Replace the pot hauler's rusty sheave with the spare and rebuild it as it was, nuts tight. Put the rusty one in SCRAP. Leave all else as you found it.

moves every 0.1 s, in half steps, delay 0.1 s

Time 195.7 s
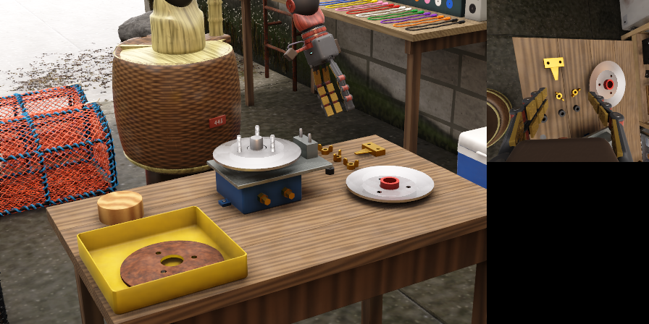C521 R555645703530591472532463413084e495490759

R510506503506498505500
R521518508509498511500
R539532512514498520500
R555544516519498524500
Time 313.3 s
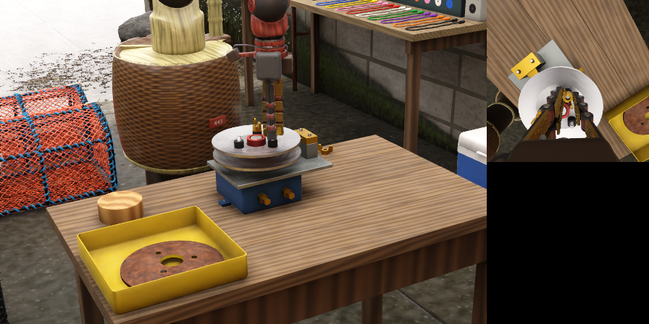C521 R509636642500600500464500407019e477509726

R498498504500616498500
R497498506500616498500
R497498506502616498500
R497496506502618498500
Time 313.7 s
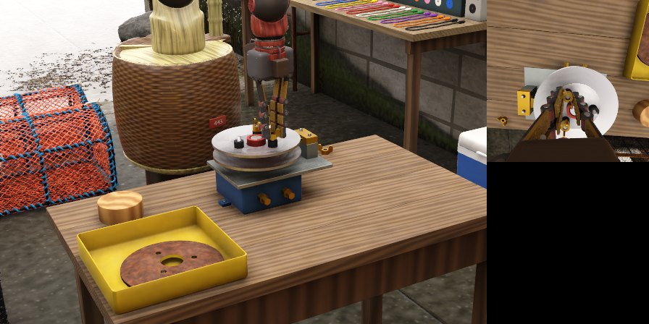C521 R509636642500600499406500465019e477509726

R497498506502618498500
R499498506502616500500
R499496506502616500500
R499496506500616498500
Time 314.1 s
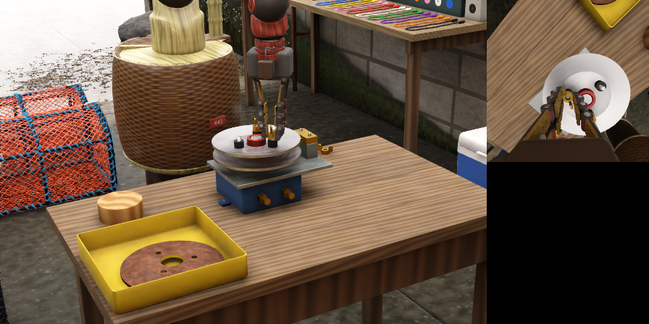C521 R508636642499600500412500547019e477509726

R499496506500616498500
R500496504500616498500
R500496504500616498500
R500496504500616498500
